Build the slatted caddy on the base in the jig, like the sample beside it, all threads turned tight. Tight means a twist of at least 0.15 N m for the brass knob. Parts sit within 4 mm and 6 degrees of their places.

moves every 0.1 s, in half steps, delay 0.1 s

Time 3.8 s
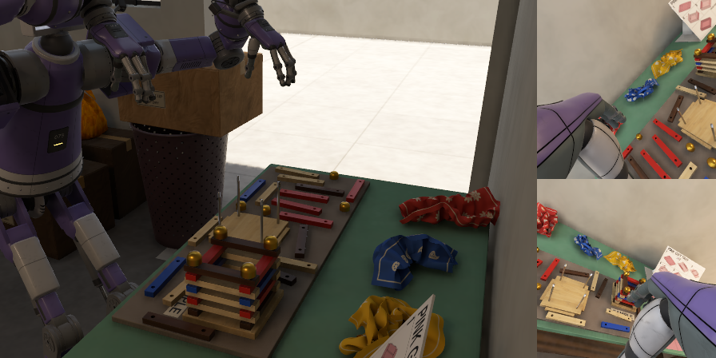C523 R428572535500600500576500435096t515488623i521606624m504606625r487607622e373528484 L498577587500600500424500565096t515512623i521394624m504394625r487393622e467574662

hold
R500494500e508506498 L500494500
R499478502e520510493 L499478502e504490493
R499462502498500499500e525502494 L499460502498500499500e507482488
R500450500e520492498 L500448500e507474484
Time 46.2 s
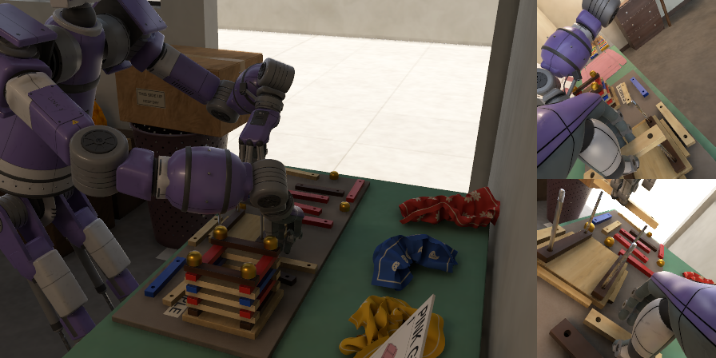C523 R506648501500600500537500593027t515526624i523568626m507568626r490540566e428586471 L490621545501600500538500593015t515468624i524438625m507438625r489457556e471603625

R502510501 L500510500
R502510501 L500510500
R500510500 L500512500
L500512500
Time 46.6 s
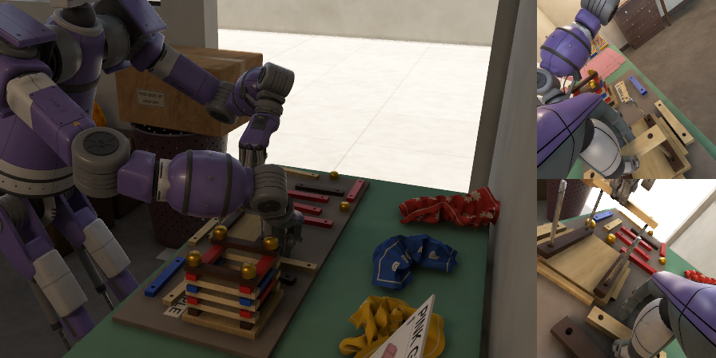C523 R506650502500600500537500593027t515526624i523568626m507568626r490540566e429588472 L490623545501600500538499593015t515468624i524438625m507438625r489457556e470604625

L500510500
L500510500
L500512500
hold
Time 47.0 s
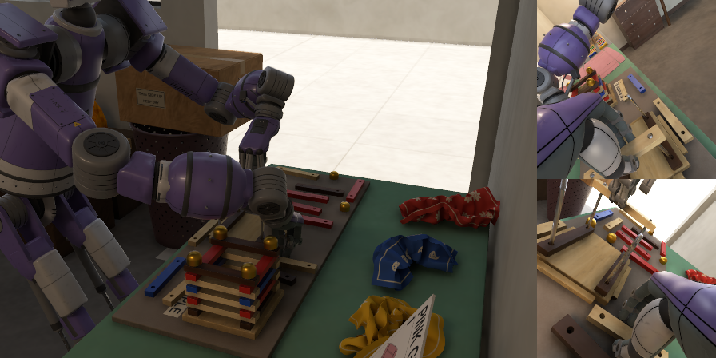C523 R505651501500600500537500593027t515526624i523568626m507568626r490540566e429588472 L490626545501600500538500593015t515468624i524438625m507438625r489457556e469605625

hold
hold
R500502500t500504501i500494500m500494500 L500518500
L500538500
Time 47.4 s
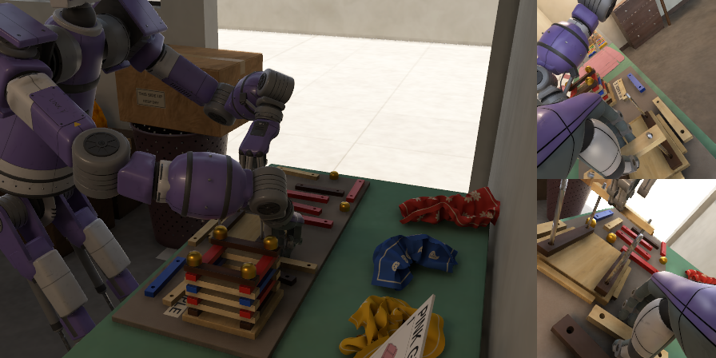C523 R505651501500600500537500593027t515526624i523568626m507568626r490540566e428588472 L490627545501600500538499593015t515468624i524438625m507438625r489457556e469605626

Rt500505500i500494500m500494499 L500556500
Rt500506500i500495500m500495500 L500560500
Rt501508498i500496499m500496498r500500499 L500558500
Rt502515495i499493497m499493497r500500497 L500550500
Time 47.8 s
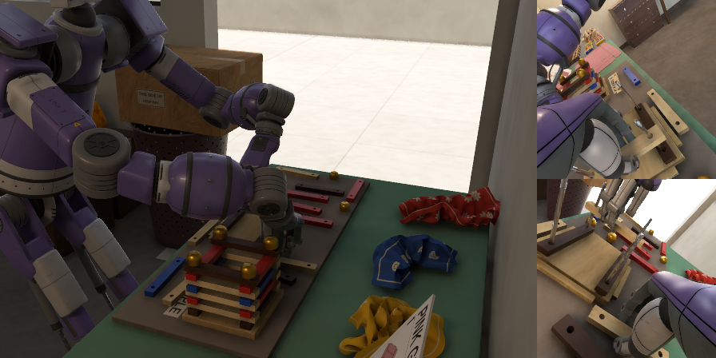C523 R505651501500600500537500593017t515529625i524562626m507562626r490540566e429588472 L490637545500600500538500593015t515468624i524438625m507438625r489457556e466608626

Rt502521492i498491496m499491495 L499534502
Rr500500497 L500516500
Rr500500497 L500506500
Ri499490497r500500497
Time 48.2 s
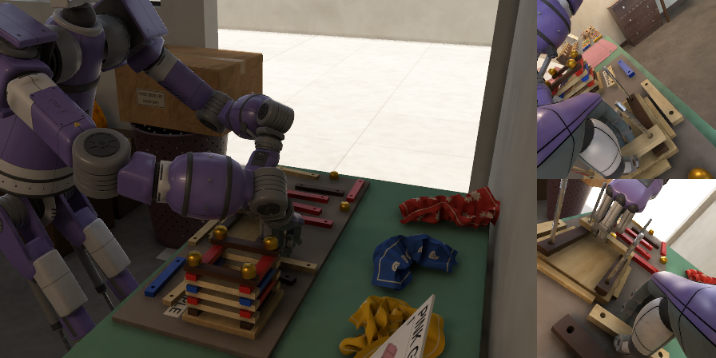C523 R505651501500600500537500593015t515532624i523562625m506561625r490540563e429588472 L490645545501600500538500593015t515468624i524438625m507438625r489457556e463610627

Rr500500497
hold
R500498500r500501497 Lt502486496i499507498m499507498
R500482500 Lt500495499i500502499m500503499
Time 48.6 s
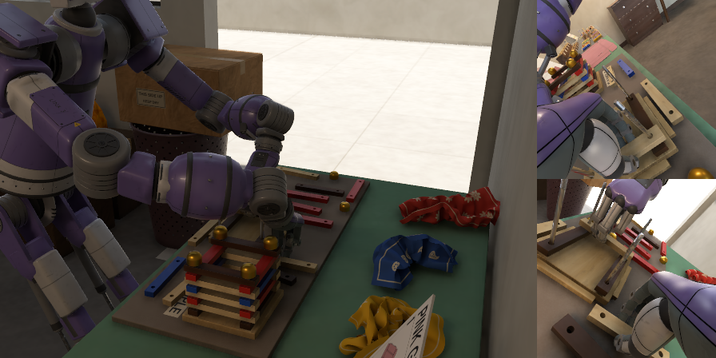C523 R505651501500600500537500593014t515532624i524562625m506562625r490540559e428588472 L490645545501600500538500593015t515468624i524438625m507438625r489457556e463611627

R500458500 Lt500501500i500499500m500499500
R500424500t501518494r500501499 Lt500501500i500499500
R495398504 L500496500t500501500i500498500m500498500
R481384517e485450459 L502476504t500502500i500497500m500498500
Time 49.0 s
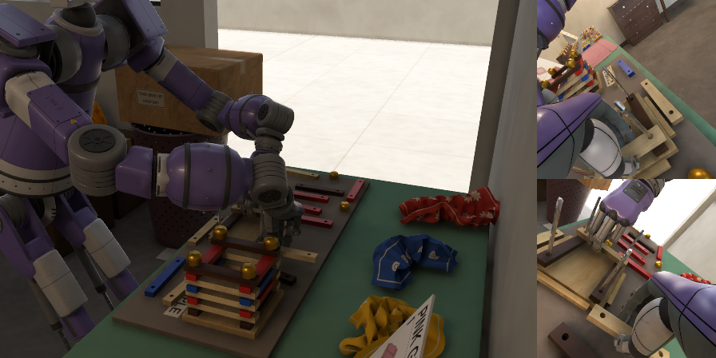C523 R505643501500600500537500593014t515532624i524562625m506562625r490541557e428585469 L490645545501600500538500593019t515470625i524437625m507437625r489457556e463611627

R462392533r499501499e476452455 L510454511500502500500t500504500i500496500m500495500r500501502
R439416552 L531440530500504500500m500496500r500501505
R422440568 L555436552500506500500i500498500r501503506
R418472572 L576462571499510502500r501502506
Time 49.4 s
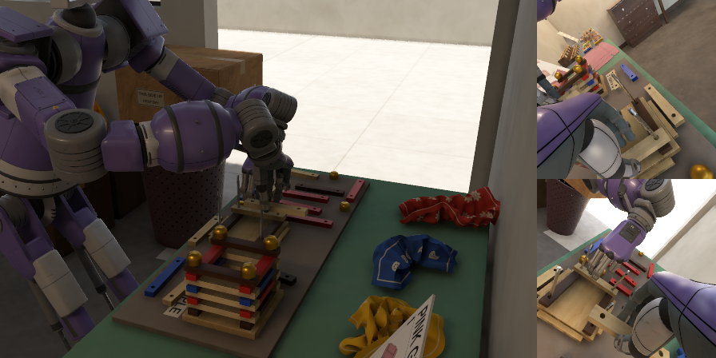C523 R498620508500600499537501593014t515532624i524561625m506562625r490542556e423576460 L493637548501600500539499592026t515473625i524433625m507433625r489458558e466607628

R425492567 L585494581499512502500r501501505
R446512547 L575536573500510500500r500500504
R471522525 L560566556501508498500
R490518508 L533570531
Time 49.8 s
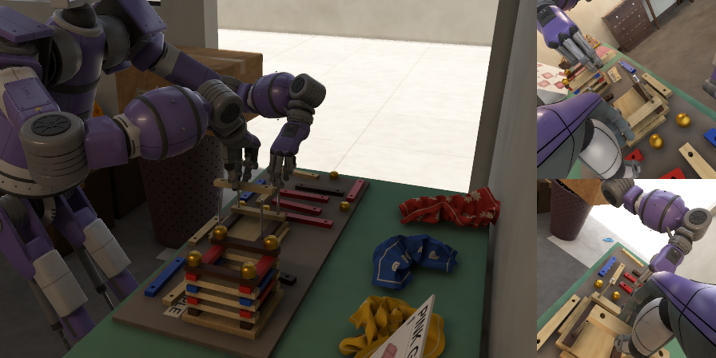C523 R482618522500600499537501593014t515532624i524561625m506562625r489543556e416577455 L511637565500600499546501589027t515474625i524432625m507432625r490460565e470601631

L513556510
L502532501
hold
hold
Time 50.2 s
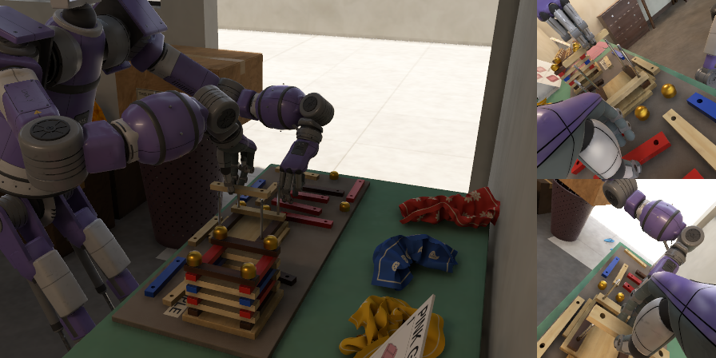C523 R481620522500600500537500593014t515532624i524561625m506562625r489543556e416577456 L514647568500600500547500588027t515474625i524432625m507432625r490460566e470603630

R500500500 L500500500502500501500
hold
hold
hold
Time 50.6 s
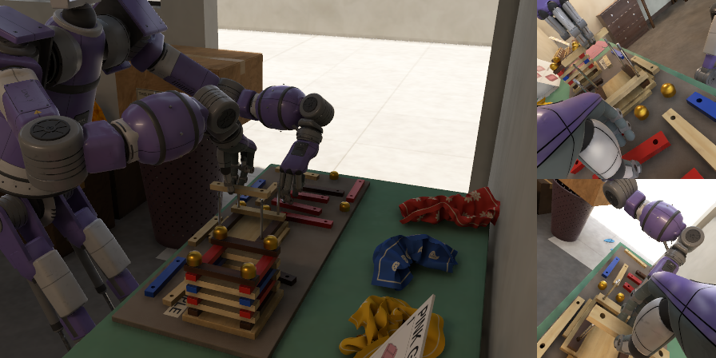C523 R481620522500600500537500593014t515532624i524561625m506562625r489543556e416577456 L514647568500600500547500588027t515474625i524432625m507432625r490460566e470602630

R500502500502500501500 L500504500
R499504502e500496500 L500508500
R499508502 L500512500
R500510500 L500512500
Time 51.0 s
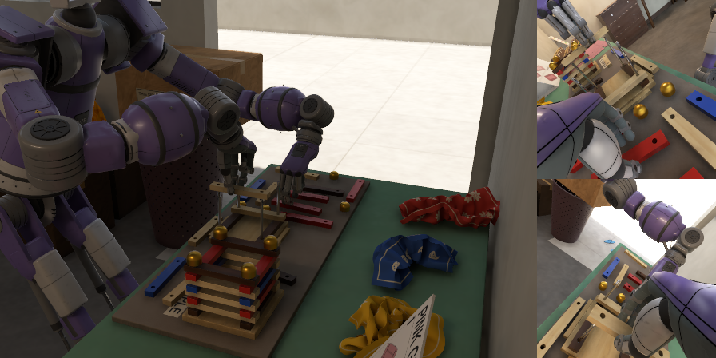C523 R481620523499600500537500593014t515532624i524561625m506562625r489543556e416577456 L514648568500600500547500588027t515474625i524432625m507432625r490460566e470603630

R500514500 L497512501
R500510500 L500508500
R500510500 L500510500
R501510498 L500510500
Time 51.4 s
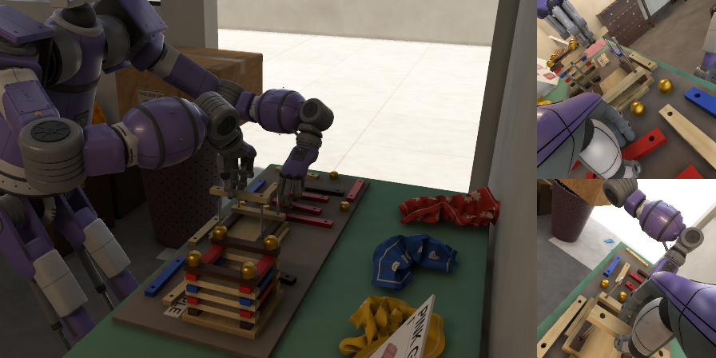C523 R481623523499600501537500593014t515532624i524561625m506562625r489543556e415578456 L514650568500600500547500588027t515474625i524432625m507432625r490460566e469603629

R500512500
R500512500
R500512500
R500510500t502518494i498489496r500501500
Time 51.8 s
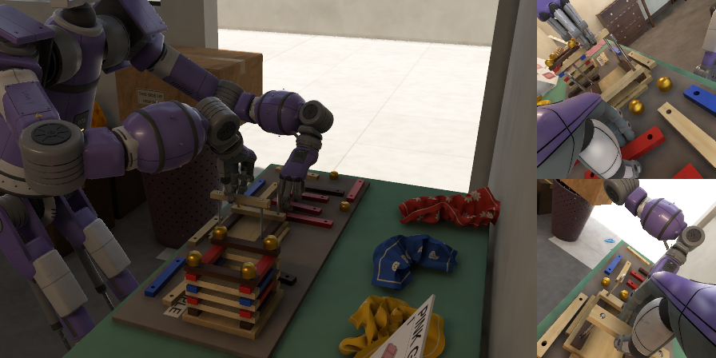C523 R481625522499600501537500593014t515532624i524561625m506562625r489543556e415579456 L514651568500600500547500588027t515474625i524432625m507432625r490460566e469603629

R500506500
hold
hold
R500518500 L500502500t500497500i500503500m500503500
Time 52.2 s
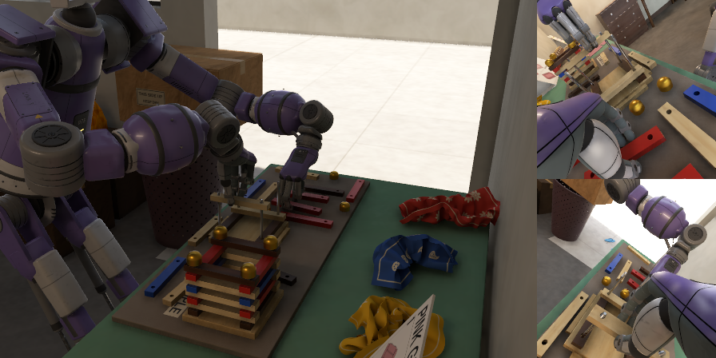C523 R481627522499600501537500593014t515532624i523561625m506561625r489544556e415580456 L514651568500600500547500588027t515474625i524432625m507432625r490460566e469604629

R500538500 Lt500494500i500505500m500505500
R500556500 Lm500505500
R500562500 Lt500495500i500505500m500505500
R500558500 Lt500499500
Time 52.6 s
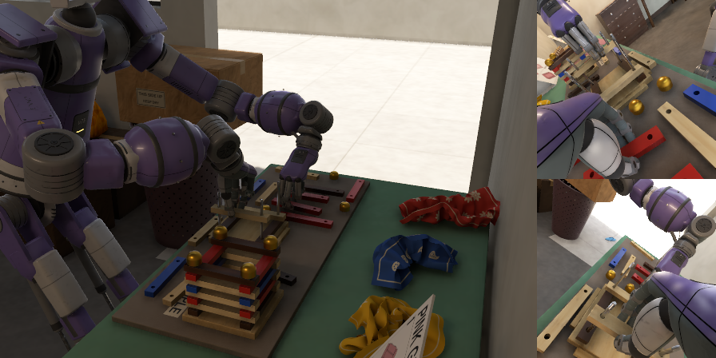C523 R481635522499600501537500593014t515532624i523561625m506561625r489544556e414583457 L514651568500600500547500588019t515470625i524436625m507436626r490460566e469604629

R500548500e499516506 Lt500492498i499503499m499503499r500500499
R500532500 Lt501484495i499506498m499506497r500500497
R500518500 Lt502479492i498508497m499508496
R500508500 Lr500500497
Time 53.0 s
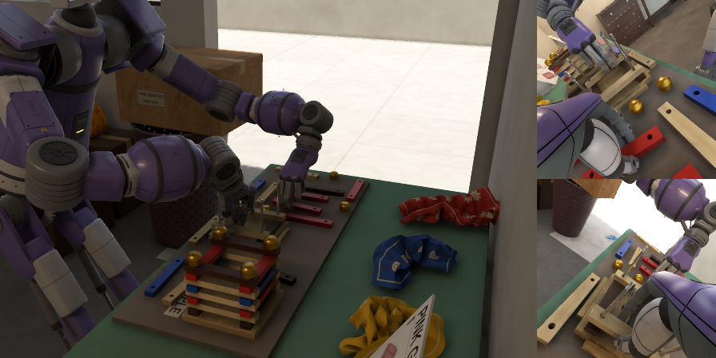C523 R481644522499600501537500593014t515532624i523561625m506561625r489544556e414587459 L514651568500600500547500588016t515468624i524438625m506437625r490460564e469604629

Lt502481493i498511497m500510496r500500497
hold
Lr500500497
Rt501514496i499492498m500494498 L500498500
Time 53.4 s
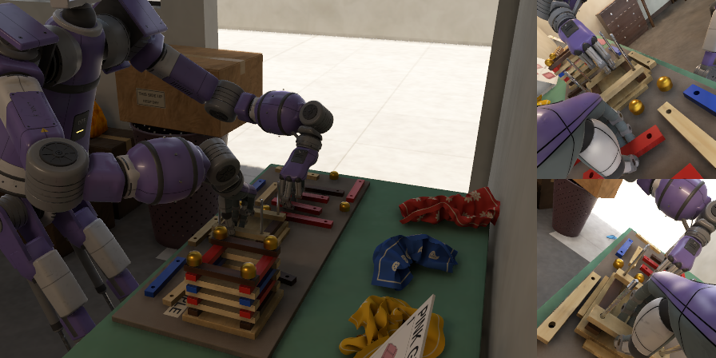C523 R481645522499600501537500593014t515532624i523561625m506561625r489544556e414588459 L514651568500600500547500588015t515467624i523437626m507437625r490460561e469604629

R500498500t500505499i500497499m500498499 L500480500i499511496r500499497
Rt500499500i500501500m500501500 L499454497498498499500
R500498500t500499500i500501500m500501500 L492420490498488499500
R500496500t500499500i500502500m500502500 L480392483500476500500r500499499
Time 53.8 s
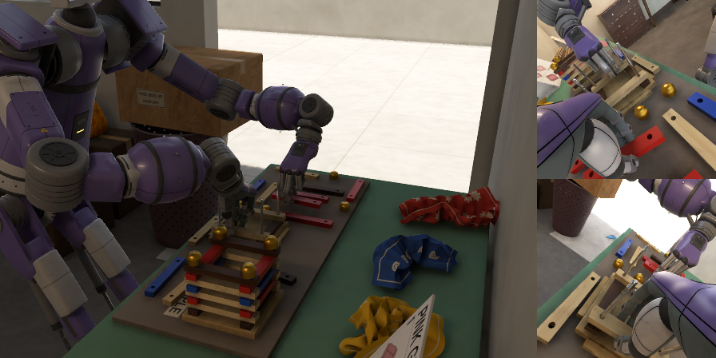C523 R481645522499600501537500593018t515530624i524562625m506563625r489544556e414588459 L514645567501600500546500589015t515467624i524438625m507438625r490459557e469603630

R498482499t500498500i500502500m500502500 L468382472502460501500
R498466496t500496500i500505500m500504500r500499501 L460390465499448502500
R498438485m500504500r500499505 L455420459499442502500r500499499
R494414471 L451450457499440502500
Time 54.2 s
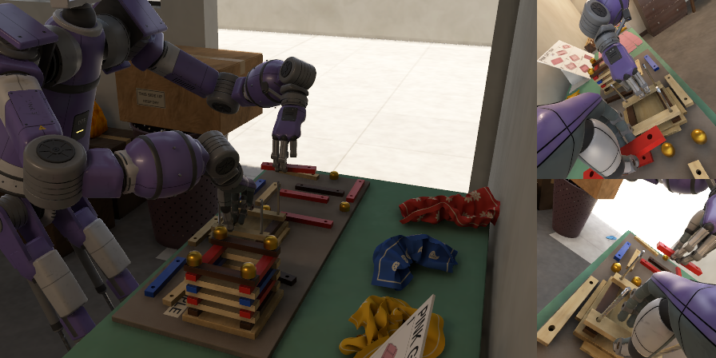C523 R481640522499600501537500593024t514527624i524566625m506566625r489543557e414586458 L507621561501600500516500599015t515467624i524438625m507438625r490458557e469600636

R488408451r500499505 L451476457499438502500
R483412434r501499505e468450464 L451492457499438502500
R482420422500502500500r501499504 L451500457499438502500
R482432422r500499503 L453502458499440502500
